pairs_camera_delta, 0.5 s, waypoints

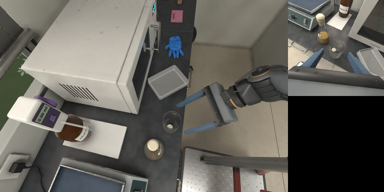R 156 84 542, -63 43 65, -14 -88 44, 98. Camera 640, -9 -44 -89

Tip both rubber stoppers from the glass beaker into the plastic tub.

position x=-57 y=+39 z=+59 rotation rx=+0.1 ry=+0.0 rz=+0.0
